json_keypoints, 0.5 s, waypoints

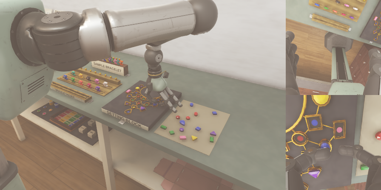R 473 -344 33, -1 -10 -99, -24 -97 10, 12, tips 0 -13 124, 23 102 129, 0 16 131, -23 99 132. L 540 143 495, 0 0 -100, 0 -100 0, 126, tips 0 76 145, 23 -74 147, 0 -74 147, -23 -74 147. Base. Camera -313 -558 589, 80 29 -53, 33 -94 -1
{"right": {"points": [474.4, -331.7, 152.2, 476.6, -328.8, 31.2, 469.0, -359.4, 34.5], "thumb": [0.0, -13.3, 123.8], "index": [23.0, 102.5, 129.4], "middle": [0.0, 16.0, 130.7], "ring": [-23.0, 99.0, 132.4]}, "left": {"points": [540.6, 142.6, 614.5, 540.4, 69.7, 494.4, 540.4, 215.8, 494.6], "thumb": [0.0, 75.7, 144.9], "index": [23.0, -74.1, 146.5], "middle": [0.0, -74.1, 146.5], "ring": [-23.0, -74.1, 146.5]}, "base": [0.0, 0.0, 0.000]}

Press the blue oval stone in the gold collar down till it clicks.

{"right": {"points": [450.5, -364.6, 166.3, 455.6, -353.4, 44.4, 438.1, -399.3, 49.5], "thumb": [0.0, -26.5, 133.1], "index": [23.0, 101.9, 129.5], "middle": [0.0, 18.0, 130.7], "ring": [-23.0, 102.7, 128.8]}, "left": {"points": [541.6, 141.1, 614.7, 541.3, 68.2, 494.6, 541.3, 214.3, 494.8]}, "base": [0.2, -0.3, 0.000]}
